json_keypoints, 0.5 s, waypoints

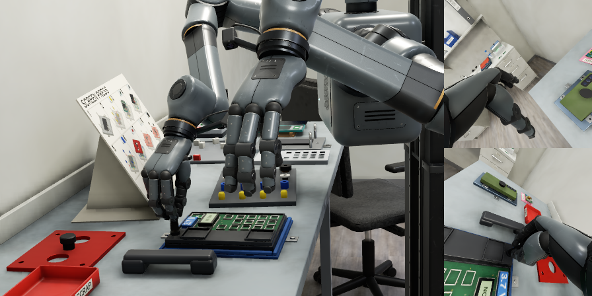R 435 210 72, -2 2 -100, 53 85 1, 4, tips 17 36 123, 24 57 124, 6 56 124, -13 42 56. L 283 597 249, -1 2 -100, -39 -92 -1, 96, tips 17 13 122, 29 -106 123, 6 -107 125, -18 -107 121. Base. Camera 297 1381 460, 4 -97 -23, -100 -2 -6
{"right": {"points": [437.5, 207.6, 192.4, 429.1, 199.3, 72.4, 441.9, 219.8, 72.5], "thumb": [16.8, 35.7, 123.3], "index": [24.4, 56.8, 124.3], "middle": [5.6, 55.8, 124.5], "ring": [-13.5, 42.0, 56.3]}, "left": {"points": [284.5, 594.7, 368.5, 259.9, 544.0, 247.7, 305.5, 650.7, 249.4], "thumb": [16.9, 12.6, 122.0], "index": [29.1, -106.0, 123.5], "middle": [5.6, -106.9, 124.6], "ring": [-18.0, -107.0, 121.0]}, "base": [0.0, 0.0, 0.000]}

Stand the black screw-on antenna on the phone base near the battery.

{"right": {"points": [436.7, 208.8, 191.3, 427.0, 204.6, 71.3, 444.4, 214.5, 71.3], "thumb": [18.8, 53.2, 116.8], "index": [23.5, 47.8, 121.5], "middle": [5.6, 48.2, 120.7], "ring": [-13.4, 42.1, 56.2]}, "left": {"points": [284.7, 594.9, 368.3, 260.1, 544.3, 247.5, 305.8, 650.9, 249.2], "thumb": [16.8, 12.6, 122.0]}}
